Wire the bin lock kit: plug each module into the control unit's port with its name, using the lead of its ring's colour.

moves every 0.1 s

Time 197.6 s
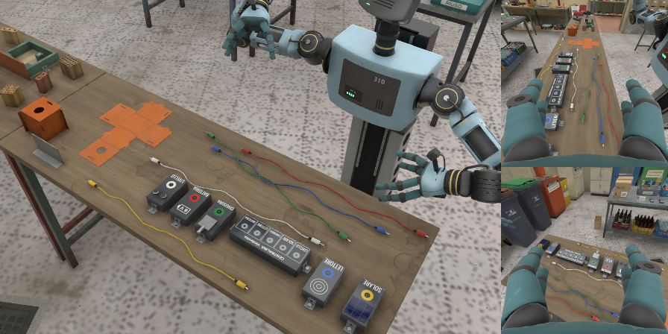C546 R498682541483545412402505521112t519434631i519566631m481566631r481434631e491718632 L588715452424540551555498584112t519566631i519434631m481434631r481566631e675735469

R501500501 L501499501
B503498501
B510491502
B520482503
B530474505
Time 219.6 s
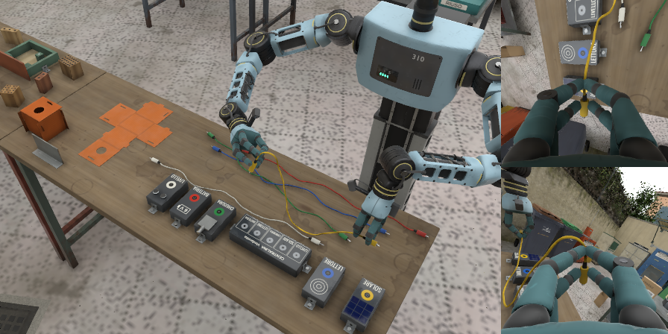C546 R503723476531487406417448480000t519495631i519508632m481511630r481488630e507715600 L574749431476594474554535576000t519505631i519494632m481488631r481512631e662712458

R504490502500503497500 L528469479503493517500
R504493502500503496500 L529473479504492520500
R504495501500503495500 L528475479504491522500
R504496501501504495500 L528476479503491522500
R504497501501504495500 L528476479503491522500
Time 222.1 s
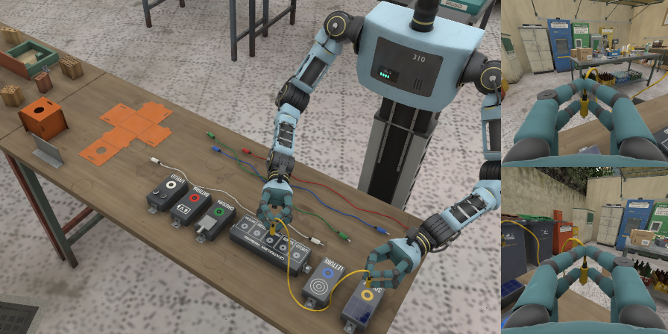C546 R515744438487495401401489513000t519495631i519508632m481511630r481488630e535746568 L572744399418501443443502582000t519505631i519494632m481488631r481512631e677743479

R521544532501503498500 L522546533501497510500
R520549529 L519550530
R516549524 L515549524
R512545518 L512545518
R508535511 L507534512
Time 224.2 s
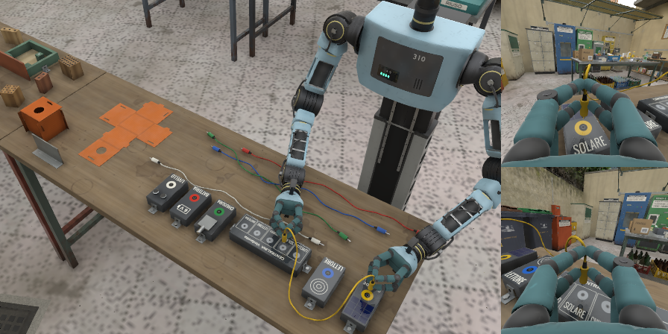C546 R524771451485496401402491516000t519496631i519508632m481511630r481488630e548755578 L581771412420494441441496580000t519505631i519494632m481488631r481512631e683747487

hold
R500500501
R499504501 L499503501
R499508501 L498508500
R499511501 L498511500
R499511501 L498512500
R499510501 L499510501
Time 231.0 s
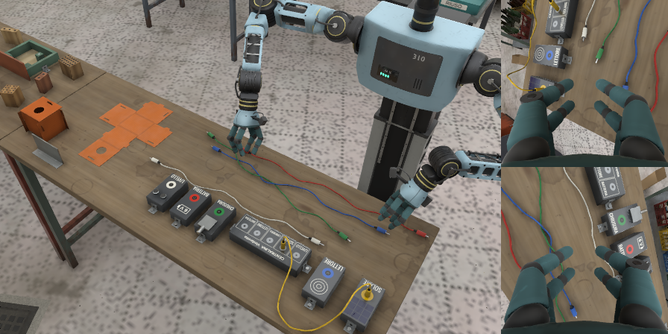C546 R493764528491589454423465446030t519477631i519523631m481523631r481477631e511694624 L597766459448583480535542584030t519523631i519477631m481477631r481523631e702729478

R478507543516489512500 L502507526495507478500
R477509545515489512500 L502509526495507478500
R476512547514490511500 L502511527495506478500
R476514548512491510500 L503513528495505480500
R475518549509493508500 L504517528495504484500
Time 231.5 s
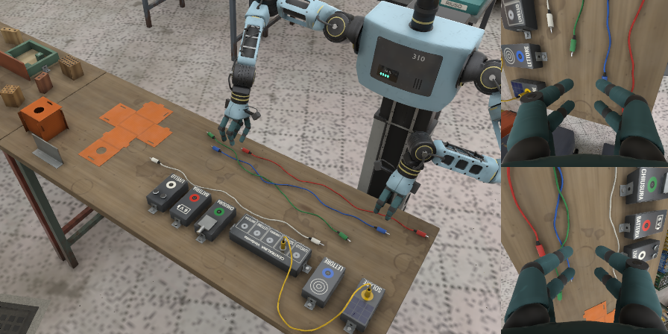C546 R483769547482594471438466429030t519477631i519523631m481523631r481477631e514686628 L598770470473593477554535577030t519523631i519477631m481477631r481523631e688735475

R475522548506495506500 L505522527496503489500
R478526541 L505526523
R484528532 L504527518
R491526519 L503524511500500499500
R496522511501500500500 L502520506
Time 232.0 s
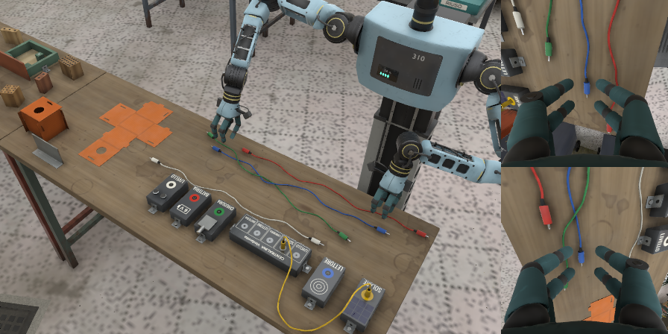C546 R475780561480594473442467426030t519477631i519523631m481523631r481477631e515682630 L599780478480594474558533575030t519523631i519477631m481477631r481523631e685740478

R499515504 L502514502
R500508502 L502508501
R501503501
hold
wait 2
L501500500
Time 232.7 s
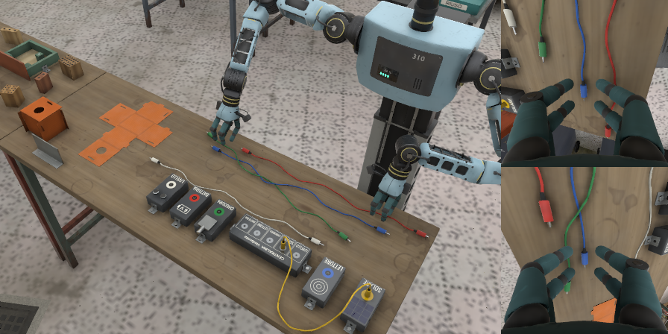C546 R474784562480594474442467426030t519477631i519523631m481523631r481477631e514684629 L599783478480595474558533575030t519523631i519477631m481477631r481523631e685740479

hold
R502499499
L502501499
hold
hold
R502499500
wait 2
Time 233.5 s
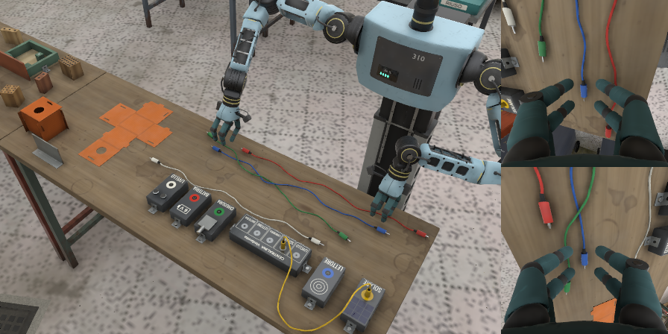C546 R474784562480594474442467426030t519477631i519523631m481523631r481477631e514685629 L599784478480595474558533575030t519523631i519477631m481477631r481523631e686740479

R498504497505499496500 L498505497505499497500
R496510493509499492500 L495510494511498494500
R494515490513498489500 L492515491515497491500
R494517490514498488500 L491516490516497490500e476501495
R495516491514498487500 L493517492516497490500
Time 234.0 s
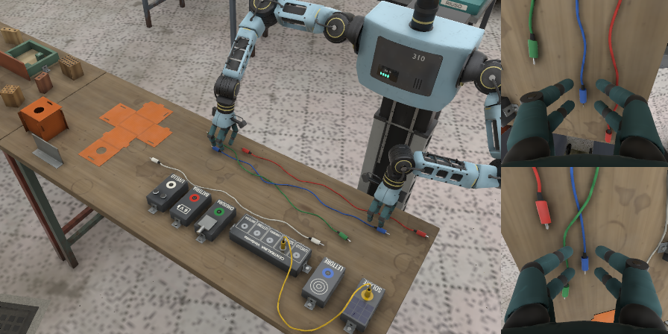C546 R473788559491599486440483421030t519477631i519523631m481523631r481477631e511695625 L597788475489599488558517580030t519523631i519477631m481477631r481523631e679741478

R498516493513498488500t500504500i500495500m500495500r500505500 L495516493515498491500t500495500i500505500m500505500r500495500
R500515496510499492500 L498516496511498494500
R502515498505499496500t500504500i500495500m500495500 L500515498t500495500i500505500m500505500
R501511500502500499500t500504500i500495500m500495500r500505500 L501512500t500495500i500505500m500505500r500495500
R501508501t500504500i500495500m500495500r500504500 L502508501t500495500i500505500m500505500r500495500
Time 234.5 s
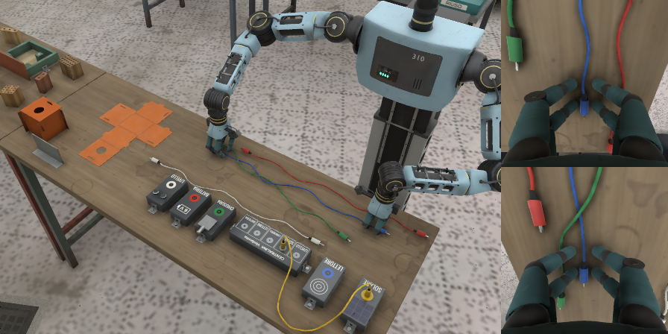C546 R472795558503600498441500419020t519481631i519518631m481518631r481482631e509707617 L596795474498600502557500582019t519517631i519482631m481482631r481518631e674742478

R501504501t500504500i500495500m500495500r500505500 L502505501t500495500i500505500m500505500r500495500
R501503500t500504500i500495500m500495500r500504500 L501504501t500495500i500505500m500505500r500495500
R501504500t500504500i500495500m500495500r500504500 Lt500495500i500505500m500505500r500495500
Rt500504500i500495500m500495500r500504500 L501504500501500500500t500495500i500505500m500505500
Rt500504500i500495500m500499500r500499500 Lt500495500i500505500m500501500r500501500
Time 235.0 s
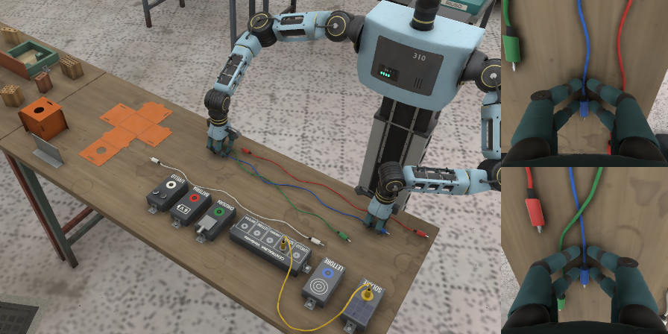C546 R472795558502600498441499419007t519487631i519511631m481514631r481486631e509708616 L596795474498600501557500582004t519510631i519489631m481486631r481514631e673742478

Rt500504500i500495500 L501505500t500495500i500505500m500500499r500501500
Rt500504500i500495500 Lt500495500i500505500
Rt500504500i500495500m500501500 Lt500494499i500506499
Rt500504500i500494499 Lt500494499i500507499m500499500
Rt500505500i500494499 Lt500495499i500503499
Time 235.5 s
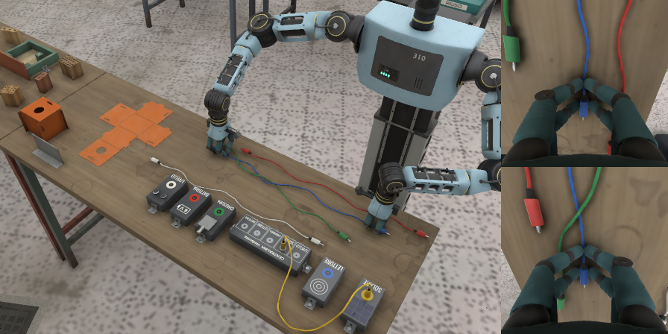C546 R472795557502600498441499419000t519491631i519507632m481513631r481485631e509708616 L596795474497600502557500582000t519506632i519491632m481485631r481514631e673742478

Rt500506499i500493499 Lt500492496i500511495m500508497r500492497
Rt500507499 Lt500487493i500520490m500517493r500483493
Rt500507497i500489495m500492497r500508498 Lt500483490i500526485m500522489r500477489
Rt500513493i500481489m500483493r500517493 Lm500521490r500479490
Rt500518490i500474484m500476489r500523489 Lt500484491i500525486
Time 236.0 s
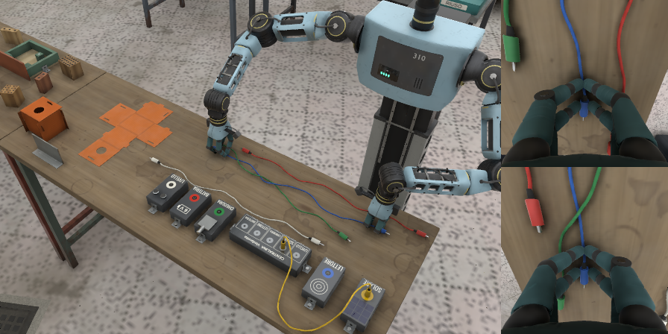C546 R472795557502600497441499420000t519493632i519506632m481512630r481487631e509708616 L596795474497600502557500582000t519505631i519492631m481488630r481512630e674742478

hold
hold
R502495501 L501495500
R502485500 L501485500
R501472499499500501500 L500473499498500501500
R500462498496500503500m500479489 L500463498496500503500
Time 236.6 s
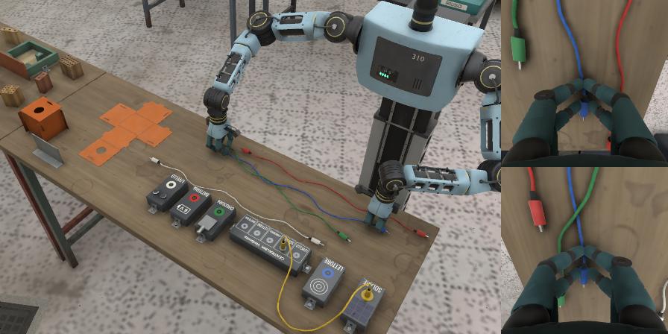C546 R472792557502600498441499419000t519493632i519506632m481511630r481487630e509706618 L595792474497600502557500582000t519505631i519492631m481488630r481512630e674742477

R499455497492500506500 L499456496492500506500
R497451494488500508500 L496451493488500508500
R495448491486500510500 L493450489485500510500
R493449488485500510500 L491450486485500510500
R492454487485500510500 L490455484486500510500
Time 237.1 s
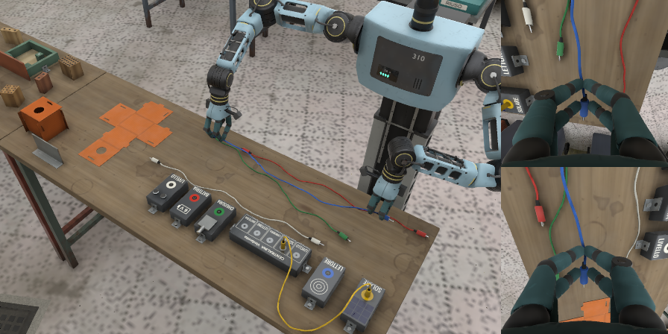C546 R470772554491598482442480421000t519493632i519506632m481511630r481487630e511691626 L593772470486598485556520581000t519505631i519492631m481488630r481512630e675738473

R492461487487500508500 L491461485488500508500
R493469488491500506500 L493470487491500506500
R494477490 L494478489
R497486494497500502500 L496487493497500502500
R499493497
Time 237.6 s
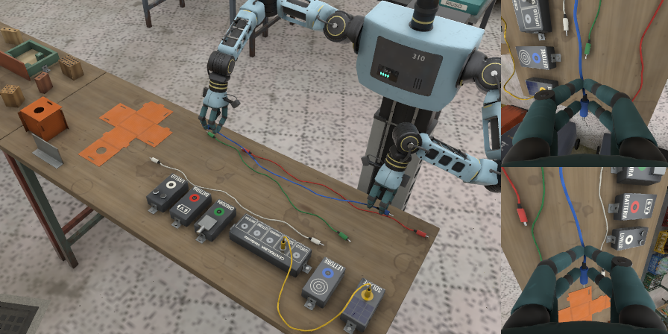C546 R466760549483594471444466424000t519493632i519506632m481511630r481487630e513685628 L589760464478594474553533578000t519505631i519492631m481488630r481512630e672735471

hold
L502499501
hold
hold
hold
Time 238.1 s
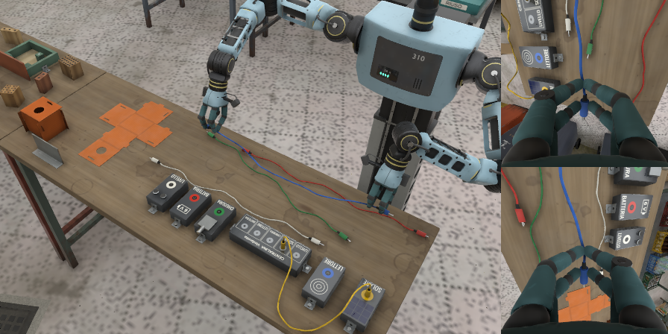C546 R466759549482594470444465425000t519493631i519506632m481511630r481487630e514685628 L589759464478594473553534577000t519505631i519492631m481488630r481512630e672734470

hold
hold
hold
hold
hold
hold
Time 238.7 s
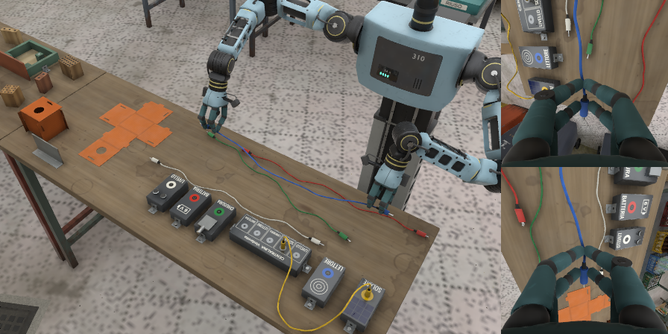C546 R466759549482594470444465425000t519493631i519506632m481511630r481487630e514685628 L589759464478594473553534577000t519505631i519492631m481488630r481512630e672734470

R503491496 L501491497
R505482490 L500483493
R508474479500500499500 L500474485500500502500e496488490
R511470470499501498500 L499471478501500504500
R513468461496504497500 L500468471501499509500
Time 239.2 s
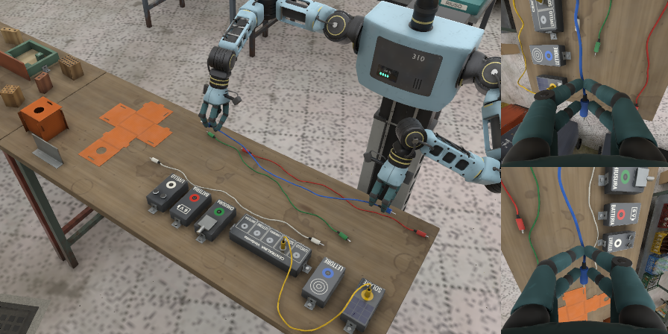C546 R468751542483594469443466425000t519493631i519506632m481511630r481487630e512688627 L588751459476593474552535578000t519505631i519492631m481488630r481512630e671731468

R515467456493506495500 L500468468501498514500
R515469456490508493500 L501469468501496519500
R515471458488509492500e490520478 L501471469502494522500
R514473459487509492500e492515480 L501474469502493523500
R513475460486508492500e493512481 L501475469502492523500
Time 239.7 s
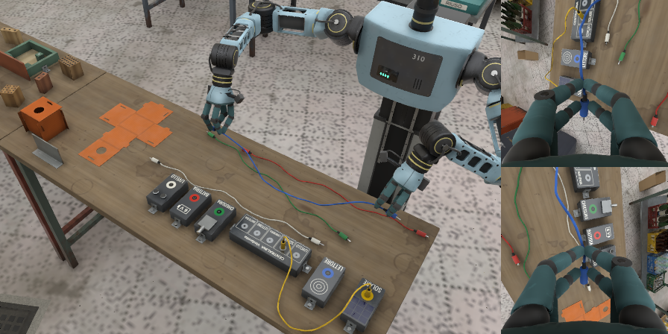C546 R474739523488590458431462438000t519493631i519506632m481511630r481487630e508697619 L587739446453584474536545582000t519505631i519492631m481488630r481512630e679729467

R513476459485508492500e494513481 L500476469502491522500
R513476459484507492500e495514482 L499477469503490522500
R513477459483507492500 L497478469503489522500
R513479458482507492500 L496480470503488522500
R513480457481507492500 L493481471504488521500
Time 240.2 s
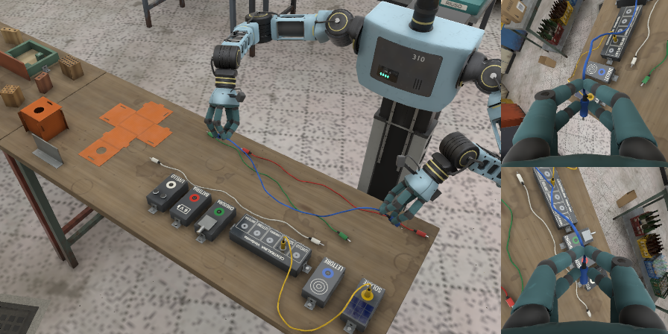C546 R479730505493579439421458455000t519493631i519506632m481511630r481487630e506702611 L585729432433568469508548587000t519504631i519493631m481488630r481512630e684731470

R512482456481506492500 L490483471504488521500
R511484455480506492500 L486485471505488520500
R511487454480506492500 L483487471505487520500
R511490452479506492500 L479490472505487520500
R510493451479507492500 L475493473505487520500
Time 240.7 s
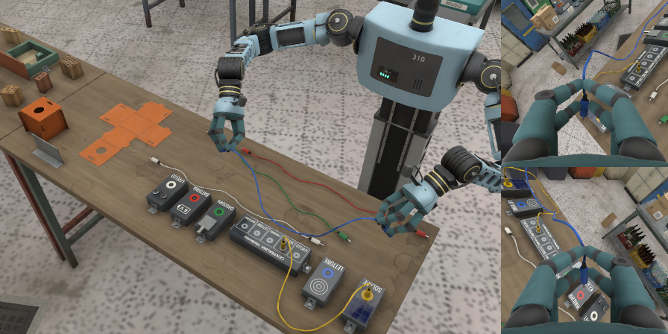C546 R483723485495560420413459474000t519493631i519506632m481511630r481487630e505709602 L578723420423550461480539590000t519504631i519493631m481488630r481512630e679735472

R509497450478507492500 L470497475505487520500
R508500449478507492500 L466500477506488520500
R507505449478507492500 L461504479506489520500
R506508449478508492500 L457507482505490520500
R506513450478508491500 L453511485505492520500
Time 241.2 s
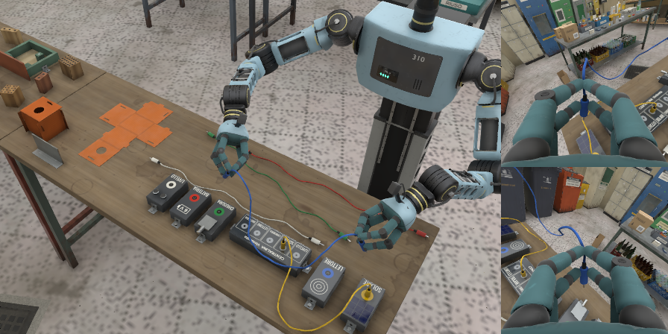C546 R485724463492534406406465495000t519493631i519506632m481511630r481487630e508720589 L562724409418531452457522587000t519504631i519493631m481488630r481512630e665741476

R507516451478509490500 L452515489504493520500
R512522455479509490500 L453521496504495520500
R520527463480510489500 L459527505503496519500
R529532484481510489500 L476531520502498519500
R535534508482510488500 L496533534501500519500
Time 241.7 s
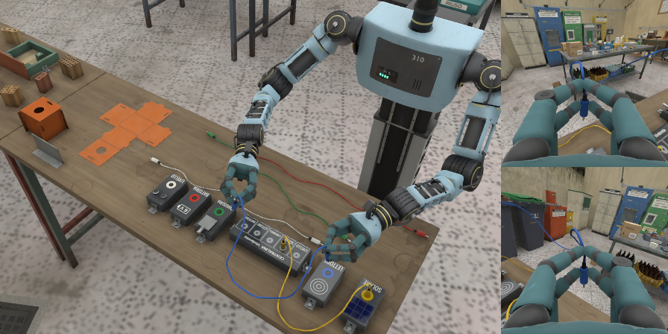C546 R492733447483508402403483515000t519493631i519506632m481511630r481487630e520735575 L546734410415511448448503585000t519504631i519493631m481488630r481512630e651745484

R537533531484509488500 L516532545500502518500
R536532544487509490500 L528531550499503516500
R532535548491507493500 L532534549499503511500
R529541545495505496500 L530541544499502507500
R520549533498502498500 L521549532
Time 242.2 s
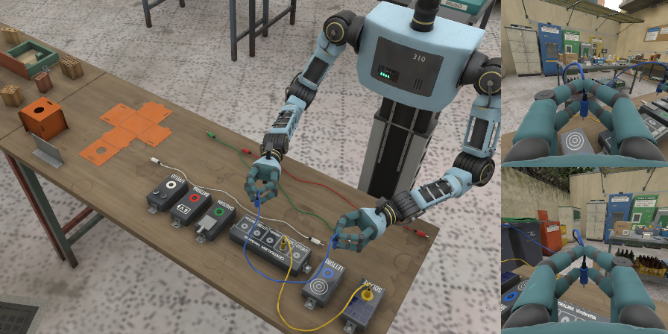C546 R505748464474496404404497526000t519493631i519506632m481511630r481487630e543755588 L557748428414495450450495587000t519504631i519493631m481488630r481512630e666755498

R512555519 L511554519
R503554505 L502553506
R497547496 L497547496
R495534492 L495534492
R495522493 L496522492
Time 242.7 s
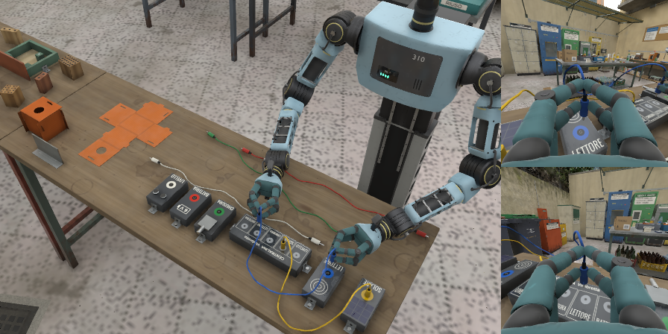C546 R506767465474495404404498526000t519493631i519506632m481511630r481487630e541754591 L557767429413494450451495587000t519504631i519493631m481488630r481512630e670754494

R497512495 L497512495
R498506497 L498506497
R499503499 L499503499
R499502500
R500501500 L500501500
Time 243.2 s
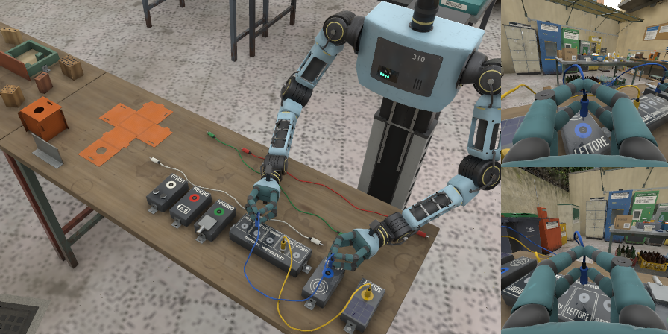C546 R504770464474496404404498526000t519493631i519506632m481511630r481487630e539753588 L556770428413494451451495587000t519504631i519493631m481488630r481512630e668752491

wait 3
R501499501
hold
R501499502 L501498501
hold
L501498502
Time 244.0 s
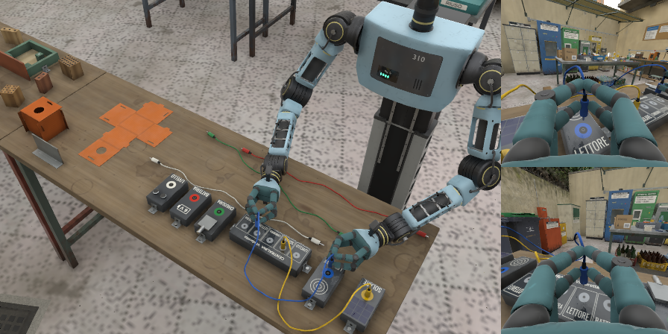C546 R504770464474496404404498526000t519493631i519506632m481511630r481487630e539753588 L556770428413494451451495587000t519504631i519493631m481488630r481512630e668752491

hold
hold
hold
R500503501 L500504500
R500507501499501500500 L499509500500500499500
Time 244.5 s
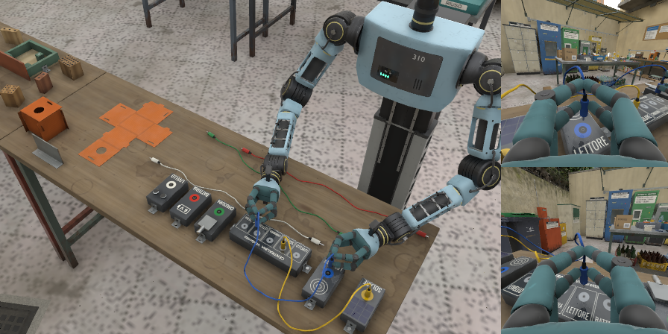C546 R504771464474496404404498526000t519493631i519506632m481511630r481487630e539753588 L556771428413494451451495587000t519504631i519493631m481488630r481512630e668752491

R500511501 L498512500
R501511500 L499512501
R501510500 L500510501
R501508501 L500509501
R501508501 L501508501
